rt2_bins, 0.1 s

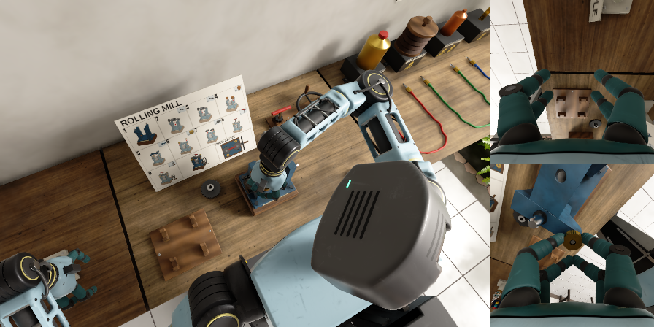R 273 17 233, -5 7 -100, -81 -59 0, 19, tips 19 -17 131, 19 19 131, -19 6 127, -19 -4 127. L 269 533 201, 0 0 -100, 100 1 0, 61, tips 19 39 131, 19 -39 131, -19 -39 131, -19 39 131. Base. Camera 104 183 915, 35 -21 -91, -44 -90 4

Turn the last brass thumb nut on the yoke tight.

0 128 128 128 128 128 124 245 128 128 128 128 128 128 128 128 128 128 128 128 128 128 128 128 128 128 114 128 128 128 128 128 128 128 128 128 128 128 128 128 128 128
